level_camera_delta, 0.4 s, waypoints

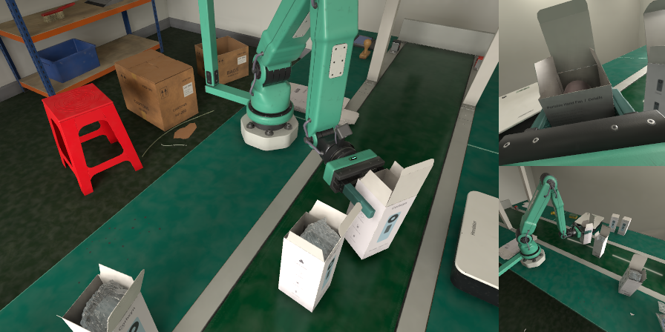R 250 466 417, 41 4 -91, -91 -1 -41, 69. Camera 1363, 0 66 75, 100 0 0

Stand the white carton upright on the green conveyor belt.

R500500502496500498498
